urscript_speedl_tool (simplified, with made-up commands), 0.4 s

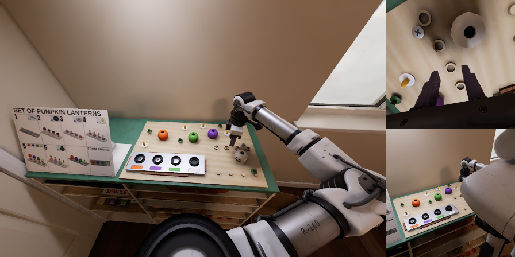R 195 488 435, 1 100 0, -28 0 -96, 38. Base. Camera 1448, 0 68 73, 100 0 0

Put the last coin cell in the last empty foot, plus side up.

speedl(in_tool([0.129, -0.088, 0.029, -0.01, 0.01, 0.71]), a=5)
rq_move(168)
set_base([0.000, 0.000, 0.000])
